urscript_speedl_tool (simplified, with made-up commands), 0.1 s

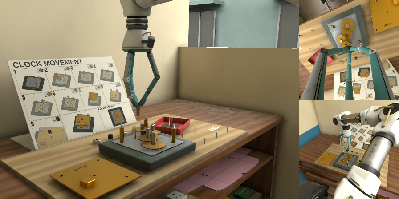R -33 166 800, 1 100 0, -100 1 4, 7, tips 0 -9 199, 9 5 199, -9 5 199. Base. Camera 320, 0 20 98, 100 0 0

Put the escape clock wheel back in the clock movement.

speedl(in_tool([-0.002, 0.010, 0.050, 0.00, 0.00, 0.00]), a=5)
rq_move(255)
set_thumb([0.000, 0.000, 0.000])
set_index([-0.016, 0.004, 0.001])
set_middle([0.000, 0.000, 0.000])
set_base([0.000, 0.000, 0.00])
